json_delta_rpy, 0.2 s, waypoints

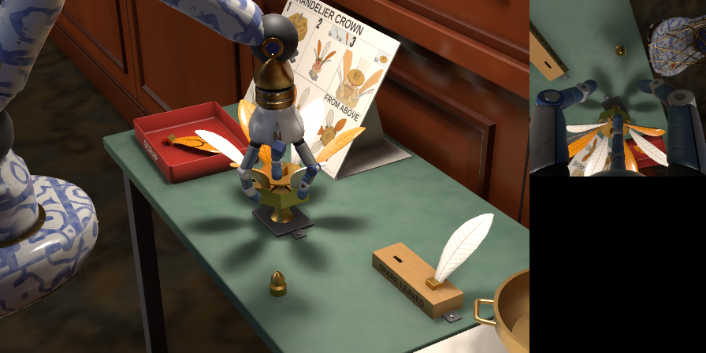R 480 -211 977, 0 1 -100, -59 81 0, 67, tips 0 -42 146, 36 21 147, -36 21 147. Base. Camera -54 -1323 1694, 36 79 -49, 90 -44 -4

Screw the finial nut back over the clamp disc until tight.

{"arm": {"position": {"x": -14.2, "y": -23.1, "z": -41.2}, "rotation": {"roll": -0.4, "pitch": 0.3, "yaw": 7.5}, "thumb": {"thumb_x": 0.0, "thumb_y": -0.1, "thumb_z": 0.0}, "index": {"index_x": 0.0, "index_y": -0.3, "index_z": 0.1}, "middle": {"middle_x": 0.1, "middle_y": 0.1, "middle_z": -0.1}}, "base": {"forward": -0.2, "left": -0.2, "turn_left": 0.0}}
